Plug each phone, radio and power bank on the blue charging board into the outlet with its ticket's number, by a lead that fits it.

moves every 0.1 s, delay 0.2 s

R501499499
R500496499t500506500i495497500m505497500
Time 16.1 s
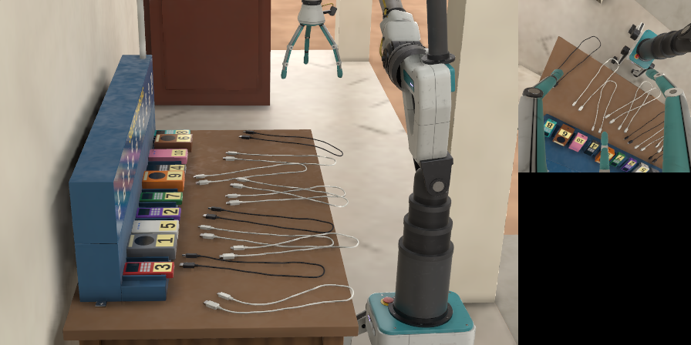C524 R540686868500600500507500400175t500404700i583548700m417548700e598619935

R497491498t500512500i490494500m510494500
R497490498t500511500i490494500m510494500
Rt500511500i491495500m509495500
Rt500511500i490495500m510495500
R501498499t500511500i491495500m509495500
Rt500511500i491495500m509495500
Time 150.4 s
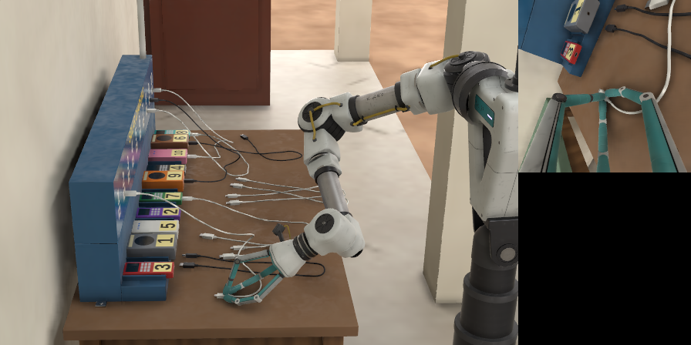C524 R484758666420560506560580496004t500495695i510501697m490501697e542682745

hold
hold
R500489501t500505498i482495493m518495493
R500478504i481494493m519494493
R499466514t500505498
R498461526500499500500e505471533
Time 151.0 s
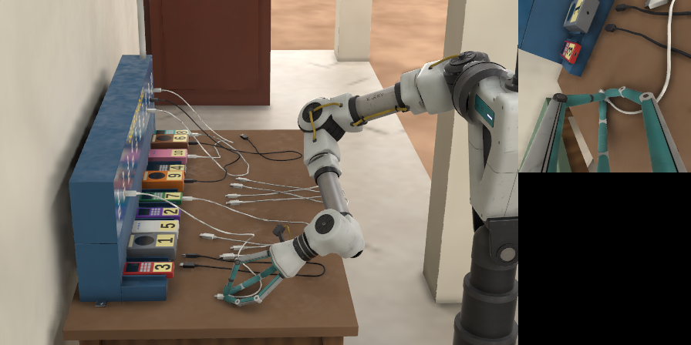C524 R484757666420560506560580496004t500496695i510501697m490501697e542682746

R496461541i481494492m519494492
R495465552500498500500
R496474560500498500500
R496483564501497500500
R497491566e547475557
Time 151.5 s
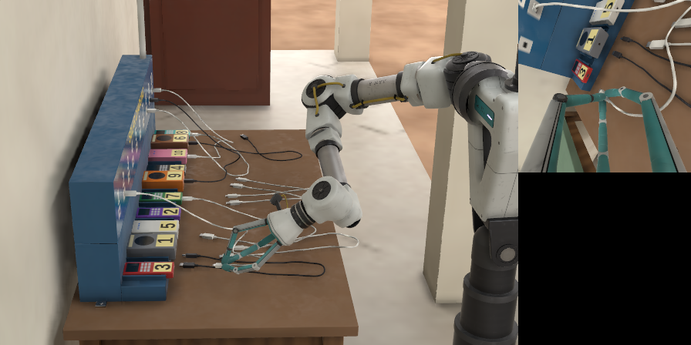C524 R483742679420560505560580496003t500496695i510501697m490501697e546670761

R496495566500498500500i481495492m519495492e551477552
R497497566500498501500e553478547
R496499567500498501500
R494500566500497500500
R490503565
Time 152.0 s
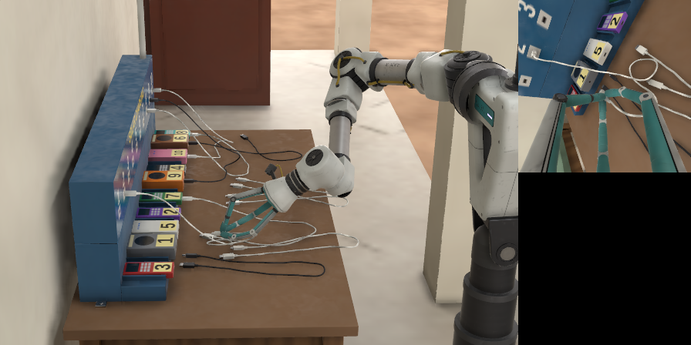C524 R481738708420560502560580499003t500496695i510501697m490501697e567660785

R482506562500497500500
R474510558
R468513549500498501500
R466515539
R470513526500499500500
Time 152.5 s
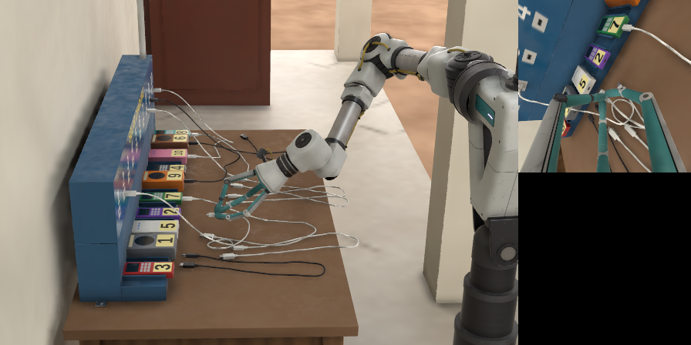C524 R475740737420560499560580501003t500496695i510501697m490501697e586654796

R475509515
R485505507m520496492
hold
R499499499i480495492
hold
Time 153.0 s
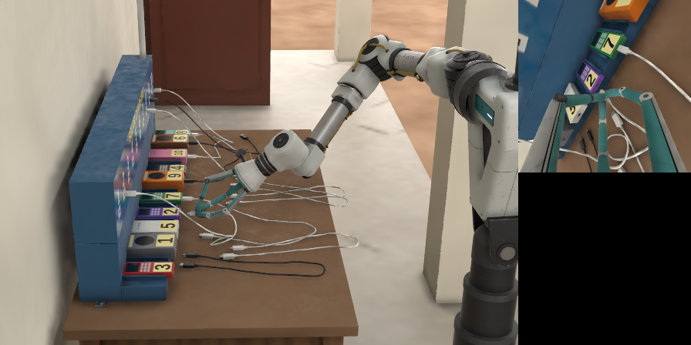C524 R462746749420560498560580502003t500496695i510501697m490501697e583656795

hold
hold
R497499499499500500500t500506498i479495492m521495492
R494499500498500500500t500507497i477494491m523494491
R492499500
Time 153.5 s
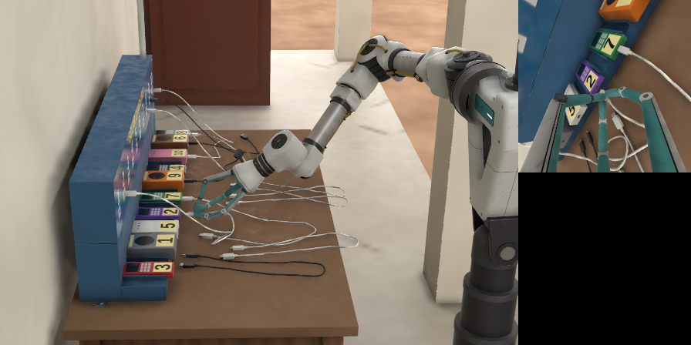C524 R462747749420560498560580502003t500496695i510501697m490501697e583656795

R492499500i477493490m523494490
R494498498
R494498498m524494490e493498497
R495498499
R494497499t500505498i476493490
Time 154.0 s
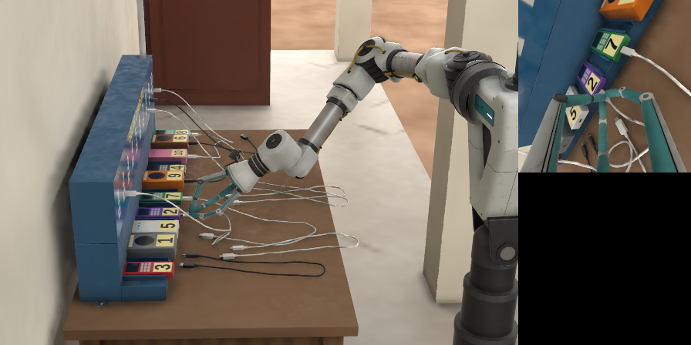C524 R458747749420560497560580500002t500497694i510501697m490501697e581656794

R494497499
R493497499
R492498499
R491498499
hold
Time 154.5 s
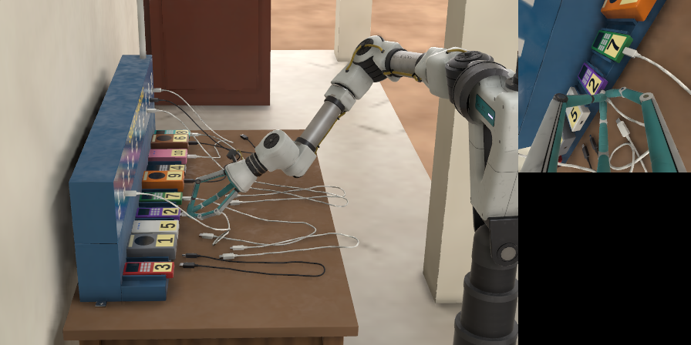C524 R457747749420560497560580500002t500498694i510502697m490502697e579655793

hold
R498498499t500503499
R500499499
hold
hold
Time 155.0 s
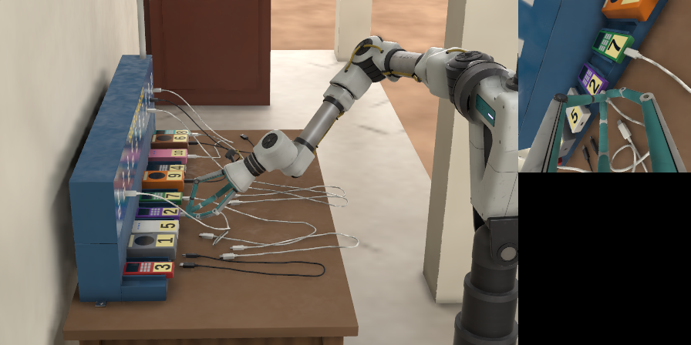C524 R456747749420560497560580500002t500498694i510503697m490503697e578655793

Ri475493490
Rm525493490
hold
R501498499
hold
Ri475493489
Rm525494490
R501498499
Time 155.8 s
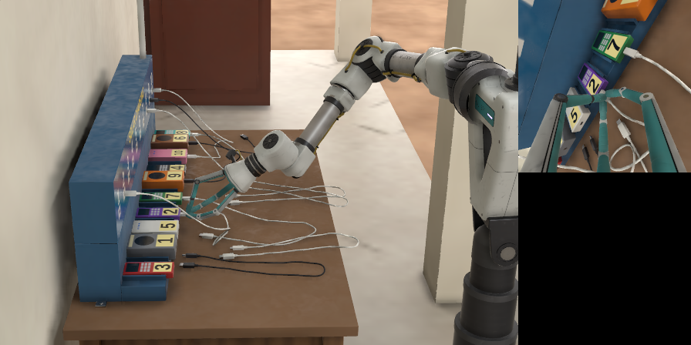C524 R456747749420560497560580500002t500498694i510502697m490502697e579656793

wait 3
Rt500503499i477492490m523492490
Rt500502500i488497496m512497496
Rt500500499i500501500m500501500
Rt500499500i501501500m499501500
Rt500498500i501501500m499501500
Ri501501500m499501500
Rt500498500i501501500m499501500
Ri501501500m499501500
Rt500497501i501501500m499501500
R503492498t500493503i502503501m498503501
R505482497t500491503i502504501m498504501
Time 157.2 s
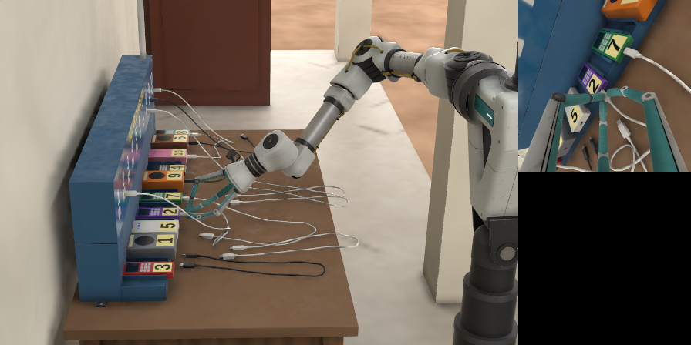C524 R456747749420560497560580500009t500494694i513504698m487504698e579656793

R513470493t500492503
R523463487t500495502i501502501m498502501
R532462477500501500500t500495501i503502501m497503501
R537465466
R532473454501502500500
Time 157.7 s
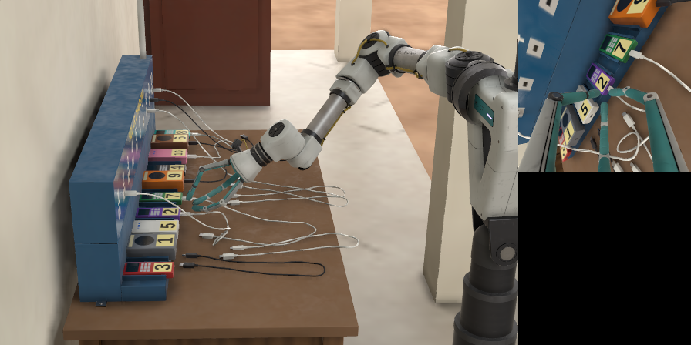C524 R461737746420560497560580500022t500483699i516508699m484508699e583652796

R524482445
R514492438501502500500i500501500e464503483
R508500435501502500500e453506475
R505511437501502500500e449511469
R503525442501502500500e451519465
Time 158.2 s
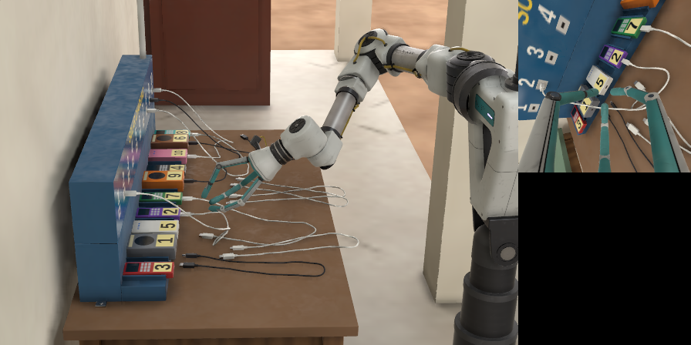C524 R472729725420560499560580499027t500480699i518510700m483510699e581651795

R503536453e459524465
R502540464501502500500
R503537475
R502531482
R502520489
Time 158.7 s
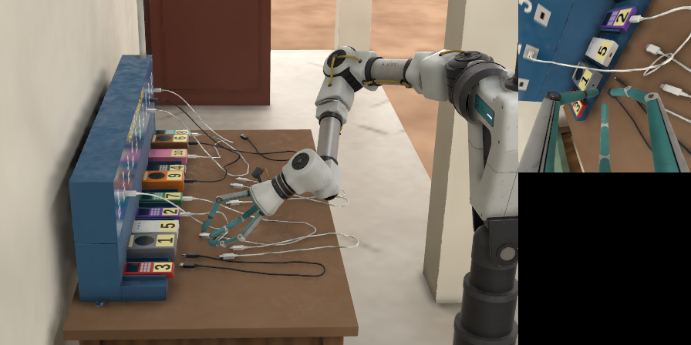C524 R473742703420560502560580499028t500480699i517510700m483510699e560659780

hold
R501502498
hold
hold
R500499499
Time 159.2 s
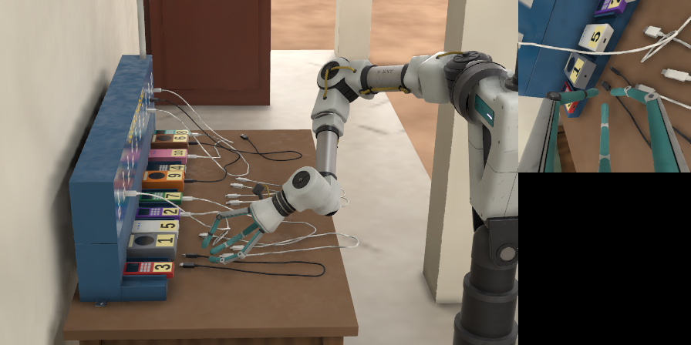C524 R473749699420560503560580498028t500480699i517510700m483510699e556665774

R494500500
R487502501
R478504502
R474506503
R476510503
R483514501
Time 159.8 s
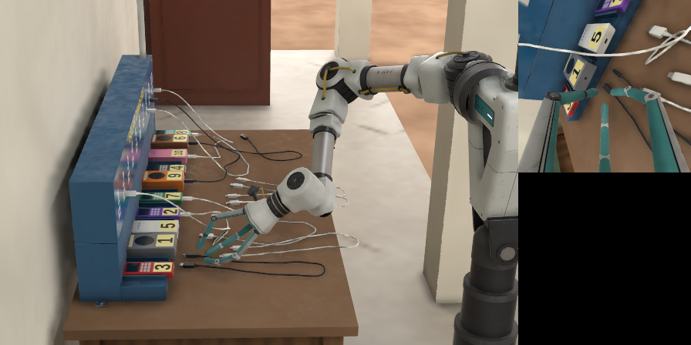C524 R469750700420560503560580498028t500480699i517510700m483510699e555665773

R491514500
R497510500e497503496
R500506500
R501503499
hold
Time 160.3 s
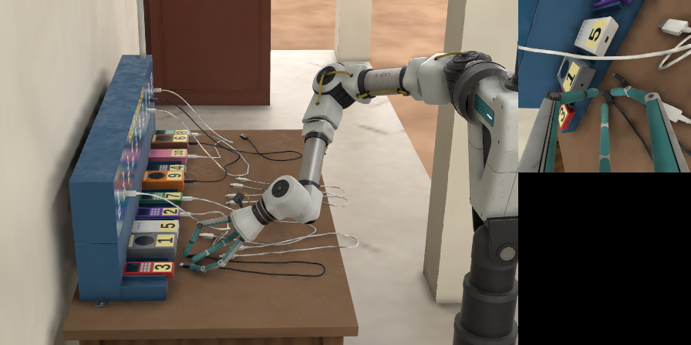C524 R461756701420560503560580498028t500480699i517510700m483510699e552667770

R500501499
Rt500502500i498500500m502500500
Rt500501500i497500500m502500500
Rt500505499i492496498m508496498
Rt500511497i486493495m514493495
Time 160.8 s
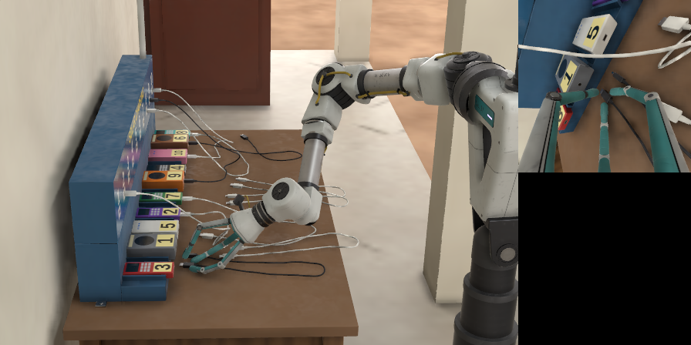C524 R461757701420560503560580498024t500481699i516508699m484508699e552667770

Rt500513496i484492494m516492494
Rt500508497i486494495m514494495
Rt500494503i502505502m497505502
R501500499t500495504
R501502499
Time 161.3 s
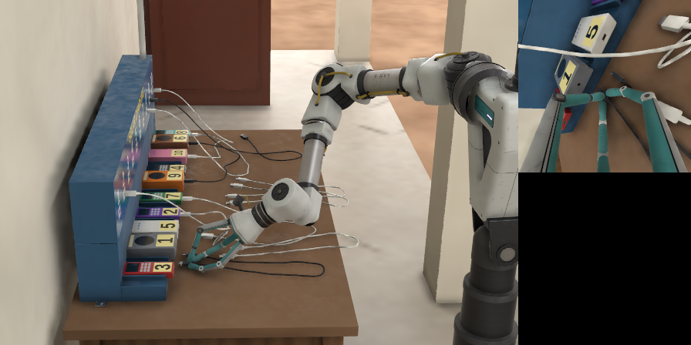C524 R461757701420560503560580498008t500494695i512502698m488502697e552667770

Rt500501500i494498499m506498499
Rt500505497i488495496m512495496
Rt500510495i482492493m517492493
R501500500t500508497
Rt500504499i484495494m516495495
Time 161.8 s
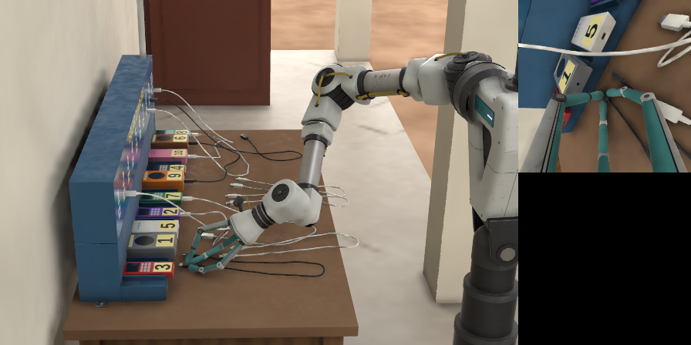C524 R461758701420560503560580498009t500493697i512503698m488503698e552667769

Rt500502499
hold
R502497499t500504498i482495493m518495493
R503489499i481494493m519495493
R505477498t500505499m520495493
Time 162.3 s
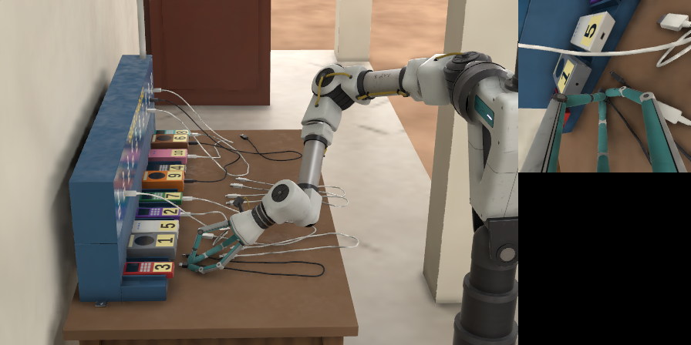C524 R461758701420560503560580498006t500496695i512502698m488502698e552668769

R504462497i480494493
R502451494t500504499i480494492m520494492
R498442492500499500500
R494437489e500467508
R491435485500498500500m520495492e496466502
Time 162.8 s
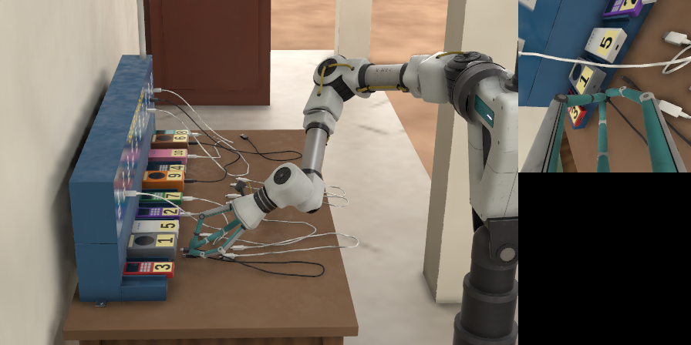C524 R462745700420560502560580498005t500497695i512502698m488502698e553663772

R490438477i480495492
R489452462501498500500
R486465451501498500500
R479469451m521495492
R470465460500499500500i479495492
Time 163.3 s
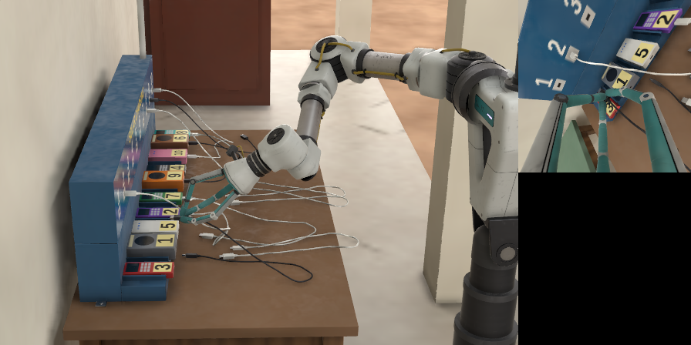C524 R458719690420560500560580500005t500497695i512502698m488502698e550649771

R462471474500499500500e483483475
R457481486e487488479
R460493494500499501500e492495486
R468498497
R482500498
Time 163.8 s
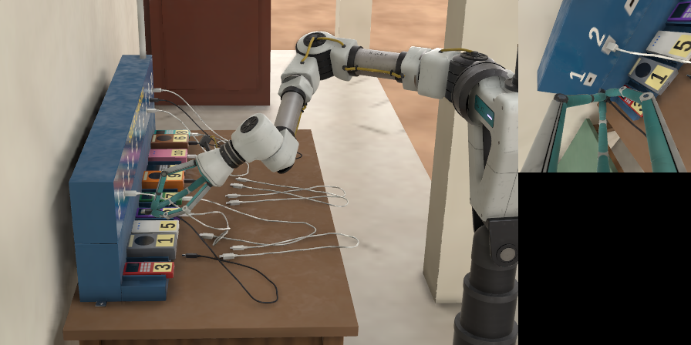C524 R442709677420561499561580502005t500497695i512502698m488502698e539643757

R493499499
hold
Ri479496492
hold
R500499498t500503499m521496492
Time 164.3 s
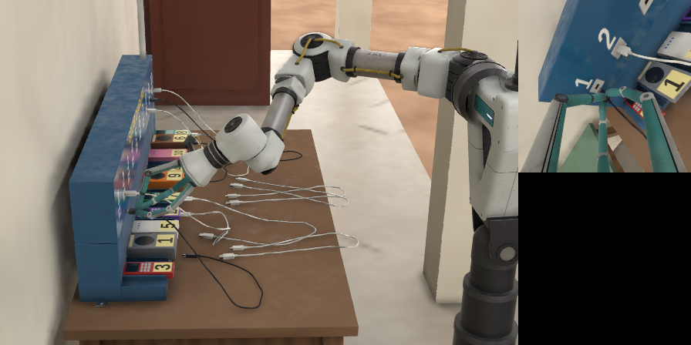C524 R435709676420560499560580502005t500497695i511502698m488502698e537643754

R498499499
R494499499m522496492
R493499500
R493498499
R494498499
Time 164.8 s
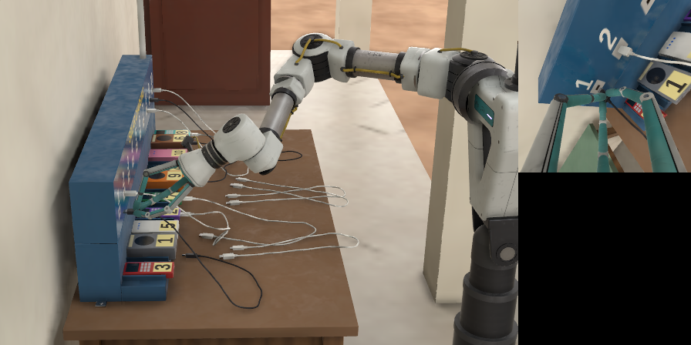C524 R433709676420560499560580502005t500497695i511502698m488502698e537643753

R494498499i478496492
R495498499
R495498499i479496492m521495492
hold
R497498499500500500500t500501500
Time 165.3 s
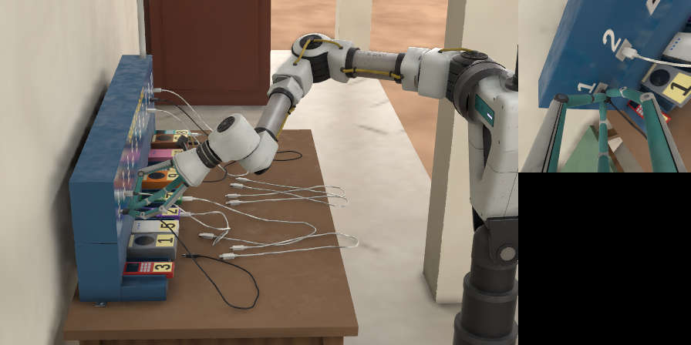C524 R431709676420560499560580502005t500498695i511504698m488503698e536643752

Ri479494492
Rm522494492
hold
Rt500503499i475491490m525493490
R497499500t500504498i474490488m527492488
R496499500500500500500i473490488m528492488
